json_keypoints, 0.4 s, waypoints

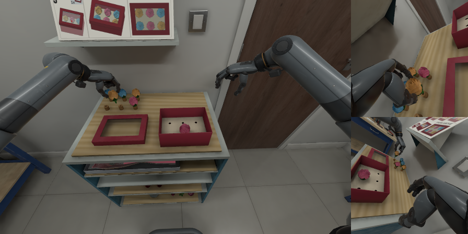R 621 -244 200, 8 15 -99, 53 83 17, 66, tips 17 5 123, 27 88 125, 6 88 125, -13 40 66. L 684 288 149, 16 -1 -99, -73 67 -12, 23, tips 15 -19 123, 26 -73 125, 6 -44 68, -13 -40 60. Base. Head -2 45. Camera 132 -3 521, 71 -2 -71, -3 -100 0
{"right": {"points": [610.8, -262.5, 318.2, 598.3, -280.1, 192.6, 643.5, -208.8, 207.3], "thumb": [16.5, 5.5, 123.4], "index": [27.3, 87.7, 124.5], "middle": [5.6, 87.6, 124.9], "ring": [-13.1, 40.4, 66.4]}, "left": {"points": [665.5, 288.6, 267.2, 668.6, 302.5, 146.1, 700.3, 273.1, 151.4], "thumb": [15.5, -18.5, 123.2], "index": [25.9, -73.1, 124.9], "middle": [5.6, -43.8, 67.8], "ring": [-13.3, -40.3, 59.8]}, "base": [0.0, 0.0, 0.000], "head": [-0.034, 0.785]}

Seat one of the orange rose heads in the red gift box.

{"right": {"points": [610.1, -262.0, 318.7, 597.8, -279.6, 193.2, 642.9, -208.5, 207.9], "thumb": [16.6, 5.9, 123.4], "index": [27.3, 87.3, 124.5], "middle": [5.6, 87.2, 124.8], "ring": [-13.3, 40.3, 65.9]}, "left": {"points": [606.1, 233.0, 296.6, 614.0, 241.4, 176.4, 634.7, 222.2, 179.7], "thumb": [18.5, -28.5, 122.2], "index": [24.9, -63.0, 122.8], "middle": [5.6, -43.8, 65.1], "ring": [-13.2, -40.8, 57.7]}}
